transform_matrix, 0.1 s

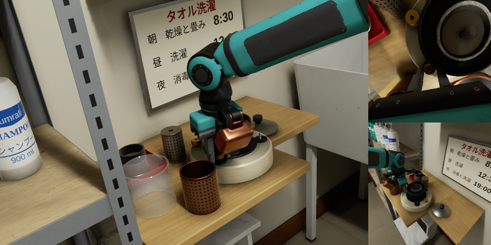R 665 139 73, 13 -4 -99, -30 -95 0, 31. Camera 59 667 518, 74 -54 -40, -64 -75 -16
matrix: 0.946 -0.297 0.128 0.665 -0.294 -0.955 -0.042 0.139 0.135 0.002 -0.991 0.073; gripper: 0.031

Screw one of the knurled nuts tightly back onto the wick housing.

matrix: 0.778 -0.620 0.104 0.666 -0.614 -0.785 -0.086 0.140 0.134 0.003 -0.991 0.073; gripper: 0.016
